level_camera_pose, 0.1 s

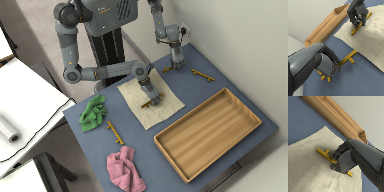R 42 1119 627, 1 100 0, 63 0 -77, 20, tips 16 27 124, 25 64 125, 6 63 125, -14 62 121. L 169 1085 833, 0 100 0, -35 0 94, 6, tips 17 -32 123, 24 -55 125, 6 -54 124, -13 -53 121. Base. Camera 1938, -1 87 50, 100 1 0
R510780407501600500563500423020t500500500i500500500m500500500r500500500 L542771458500600500465500594006t500500500i500500500m500500500r500500500 B500500500

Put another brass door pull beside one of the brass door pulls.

R510780407501600500564499423023t501500500i500502500m500503500r499504500 L542771458500600500465500594000t503477492i499515494m500506497r500505498
